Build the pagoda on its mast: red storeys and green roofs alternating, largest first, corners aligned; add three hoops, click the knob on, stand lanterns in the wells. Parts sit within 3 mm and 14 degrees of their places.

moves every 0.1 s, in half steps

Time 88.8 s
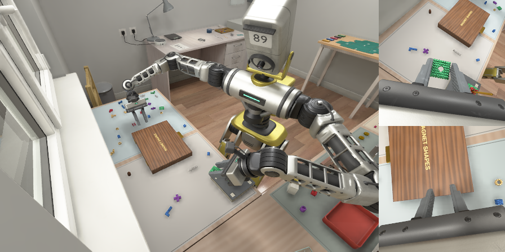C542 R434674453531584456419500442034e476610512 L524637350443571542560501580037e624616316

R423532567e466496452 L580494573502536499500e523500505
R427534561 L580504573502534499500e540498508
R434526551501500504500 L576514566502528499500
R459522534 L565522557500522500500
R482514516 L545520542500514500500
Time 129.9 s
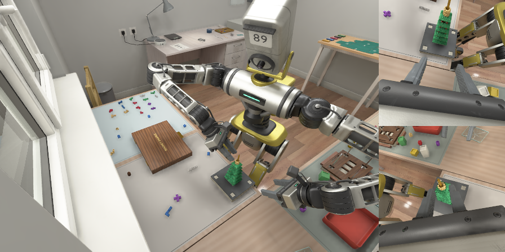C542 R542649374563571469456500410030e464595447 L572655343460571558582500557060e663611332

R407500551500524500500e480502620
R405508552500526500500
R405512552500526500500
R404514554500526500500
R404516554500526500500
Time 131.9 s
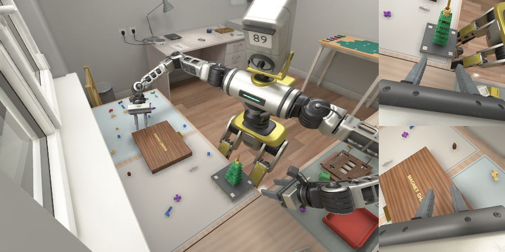C542 R436667433509571430401500487033e482611519 L572655343460571558582500557060e663611332

R404526554500524500500
R404526554500524500500
R406530554501524502500
R406532554503524501500
R406530554502522499500
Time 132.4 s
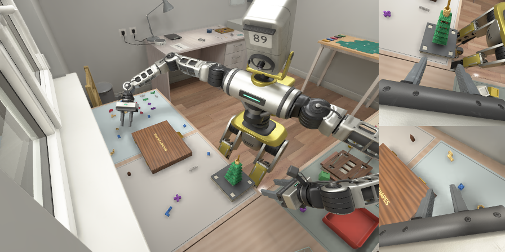C542 R410675448493571430400500510033e476610512 L572655343460571558582500557060e663611332

R408532553500522500500
R422530544501518502500
R445524531501512502500
R468514517500508500500
R486506509
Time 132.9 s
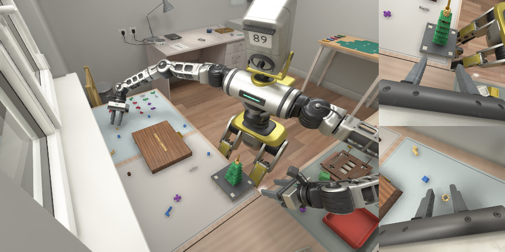C542 R392682458484571431403500523033e468615498 L572655343460571558582500557060e663611332

hold
hold
hold
R502514499
R504528499501498502500
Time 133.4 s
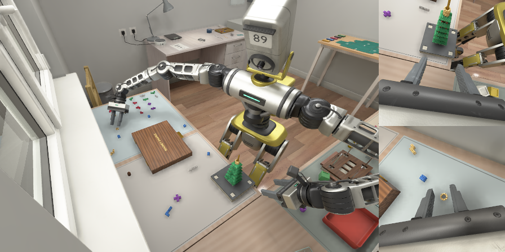C542 R392684458484571431403500523033e467616497 L572655343460571558582500557060e663611332

R502532499
R500530500
R500522500
R499512498
hold
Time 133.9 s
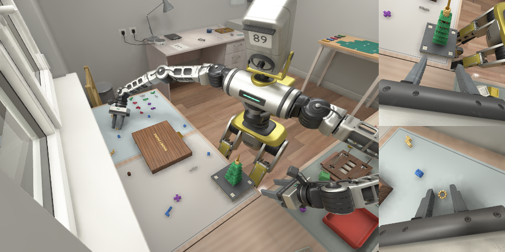C542 R392690458484571431403499523033e466620494 L572655343460571558582500557060e663611332

hold
R500500500500500500477
hold
hold
hold
R502496499499500498492
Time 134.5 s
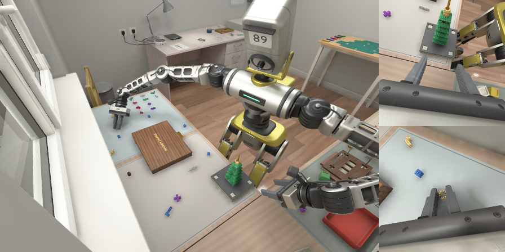C542 R392690458484571431403500523017e466620494 L572655343460571558582500557060e663611332

R500472500
R504448499
R527448487500496500500e519452553
R555464469500490500500e529458562
R577474454500486500500
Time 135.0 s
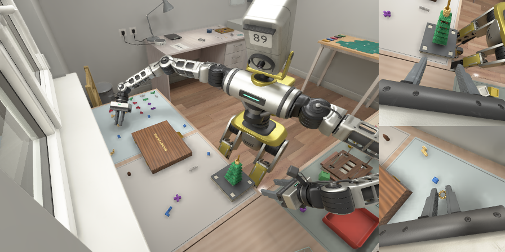C542 R400679453487571431402500518017e471611504 L572655343460571558582500557060e663610332

R590476446500482500500
R595476442500480500500
R597478441499480498500
R597478441499480498500
R597478443500480500500
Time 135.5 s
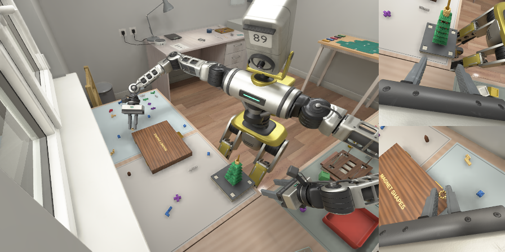C542 R426673438499571430400500501017e480610517 L572655343460571558582500557060e663611332

R598476445500480500500
R598476445499480498500
R595476444499478498500
R596474446499478498500
R596472446499480498500
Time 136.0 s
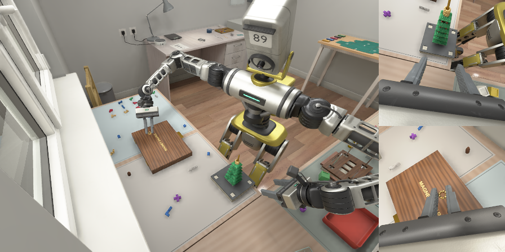C542 R453666423513571431402500482017e483610520 L572655343460571558582500557060e663611332

R594472446500480500500
R594472446498480501500
R594472446500480500500
R595472448499480498500
R595470448499482498500
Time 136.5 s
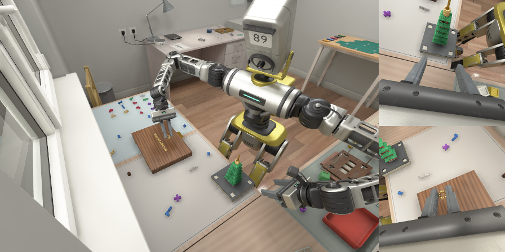C542 R479658408526571434407500464017e479609516 L572655343460571558582500557060e663611332

R595470448500484500500
R595470448500484500500e459484446 Le500502500
R594470446499484498500
R593470449500486500500
R595474448500488500500
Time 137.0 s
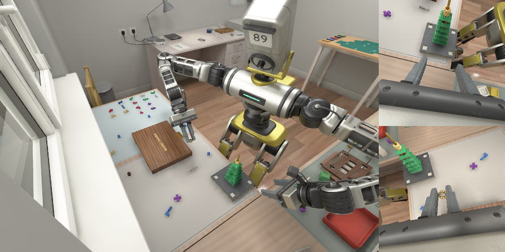C542 R505650394534571439413500451017e468605499 L572655343460571558582500557060e663611332

R595474448497488499500e465466400
R595474448499490498500
R593476449500492500500
R593478449499494498500
R595478448499496498500
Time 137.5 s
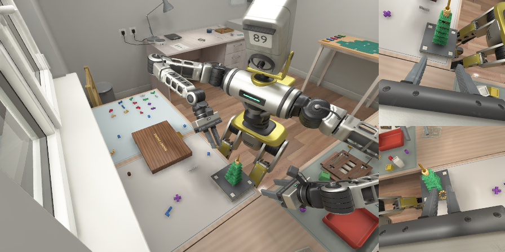C542 R531644380540571442417500444017e461595468 L572655343460571558582500557060e663611332

R594482446e516470369
R589484450e527474377
R568488463e526482412
R543492478499498498500
R520496489
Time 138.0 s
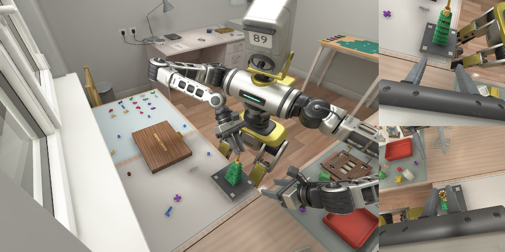C542 R549641370540571442418500443017e467589441 L572655343460571558582500557060e663611332

R505500496500500500500
hold
hold
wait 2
R500508500
R500516500
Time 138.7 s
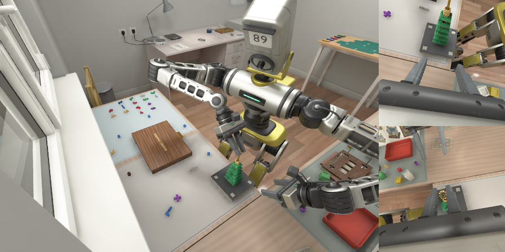C542 R550641369540571442418500443017e467590439 L572655343460571558582500557060e663611332

R500528500
R501538502
R501538502
R500530500
R500518500
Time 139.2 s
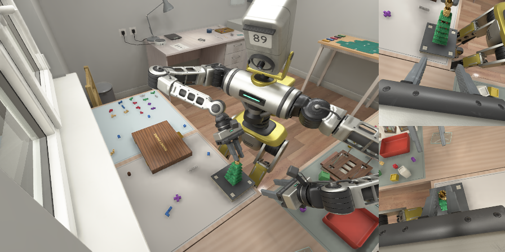C542 R550650370540571442418500443017e467597438 L572655343460571558582500557060e663611332

R500508500
hold
hold
R500500500500500500513
hold
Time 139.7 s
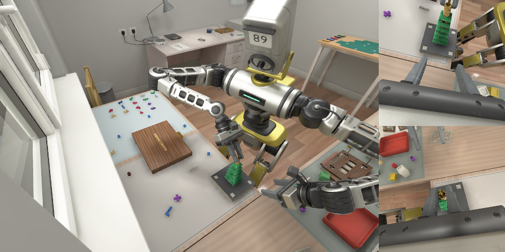C542 R550651370540571442418500443029e467598437 L572655343460571558582500557060e663611332

hold
hold
R499498503e501490502
R484482522
R466468538500502500500 L500500500
